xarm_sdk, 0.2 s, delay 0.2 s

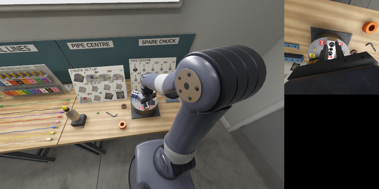R 379 84 150, -1 0 -100, -47 88 0, 24. Base. Head -5 50. Camera 17 147 699, 64 -6 -77, -9 -100 0
arm.set_servo_cartesian([378.9, 84.0, 150.2, 179.8, -0.3, -152.0])
arm.set_gripper_position(188)
base.move(0.0, 0.0, 0.0)
head.move(-5.1, 50.1)

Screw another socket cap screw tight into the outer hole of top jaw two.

arm.set_servo_cartesian([388.7, 66.5, 166.6, 179.8, -0.4, -149.0])
arm.set_gripper_position(219)
base.move(0.1, 0.1, 0.0)
